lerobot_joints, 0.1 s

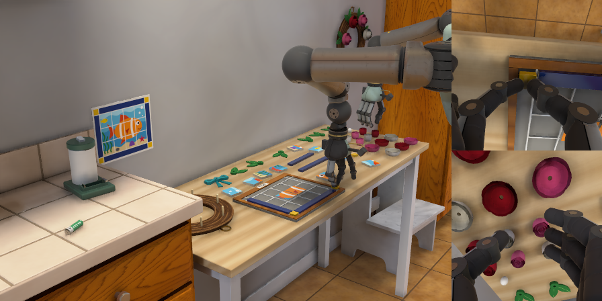R joints 100 33 -126 61 -66 22 39, 654 -361 825, 1 1 -100, 15 99 1, 39, tips 0 -29 145, 23 27 146, 0 27 146, -23 27 146. L joints 90 29 -112 108 -69 -7 86, 457 125 760, 0 0 -100, -14 99 0, 2, tips 0 9 145, 23 -78 145, 0 -11 146, -23 -86 142. Torso joints 672. Base. Camera -526 1436 1410, 72 -62 -32, -66 -75 -3
{"right_j1.pos": 100.3, "right_j2.pos": 33.3, "right_j3.pos": -125.7, "right_j4.pos": 61.2, "right_j5.pos": -65.9, "right_j6.pos": 21.5, "right_j7.pos": 38.7, "right_grip.pos": 31, "right_thumb_x.pos": 0.0, "right_thumb_y.pos": -29.0, "right_thumb_z.pos": 144.8, "right_index_x.pos": 23.0, "right_index_y.pos": 27.3, "right_index_z.pos": 146.5, "right_middle_x.pos": 0.0, "right_middle_y.pos": 27.3, "right_middle_z.pos": 146.5, "right_ring_x.pos": -23.0, "right_ring_y.pos": 27.3, "right_ring_z.pos": 146.5, "left_j1.pos": 90.3, "left_j2.pos": 29.0, "left_j3.pos": -112.4, "left_j4.pos": 108.5, "left_j5.pos": -68.7, "left_j6.pos": -7.1, "left_j7.pos": 86.4, "left_grip.pos": 2, "left_thumb_x.pos": 0.0, "left_thumb_y.pos": 9.3, "left_thumb_z.pos": 144.6, "left_index_x.pos": 23.0, "left_index_y.pos": -78.4, "left_index_z.pos": 144.7, "left_middle_x.pos": 0.0, "left_middle_y.pos": -10.7, "left_middle_z.pos": 146.4, "left_ring_x.pos": -23.0, "left_ring_y.pos": -85.8, "left_ring_z.pos": 142.0, "t1.pos": 671.8, "forward.pos": 0.0, "left.pos": 0.0, "turn_left.pos": 0.0}

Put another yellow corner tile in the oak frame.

{"right_j1.pos": 100.3, "right_j2.pos": 33.3, "right_j3.pos": -125.7, "right_j4.pos": 61.2, "right_j5.pos": -65.9, "right_j6.pos": 21.5, "right_j7.pos": 38.7, "right_grip.pos": 31, "right_thumb_x.pos": 0.0, "right_thumb_y.pos": -29.5, "right_thumb_z.pos": 145.4, "right_index_x.pos": 23.0, "right_index_y.pos": 27.9, "right_index_z.pos": 146.3, "right_middle_x.pos": 0.0, "right_middle_y.pos": 27.9, "right_middle_z.pos": 146.3, "right_ring_x.pos": -23.0, "right_ring_y.pos": 27.9, "right_ring_z.pos": 146.3, "left_j1.pos": 89.6, "left_j2.pos": 28.6, "left_j3.pos": -112.7, "left_j4.pos": 107.8, "left_j5.pos": -68.2, "left_j6.pos": -7.6, "left_j7.pos": 85.5, "left_grip.pos": 0, "left_thumb_x.pos": 0.0, "left_thumb_y.pos": -2.0, "left_thumb_z.pos": 139.3, "left_index_x.pos": 23.0, "left_index_y.pos": -78.5, "left_index_z.pos": 144.7, "left_middle_x.pos": 0.0, "left_middle_y.pos": 8.7, "left_middle_z.pos": 137.1, "left_ring_x.pos": -23.0, "left_ring_y.pos": -86.5, "left_ring_z.pos": 141.6, "t1.pos": 671.8, "forward.pos": 0.0, "left.pos": 0.0, "turn_left.pos": 0.0}
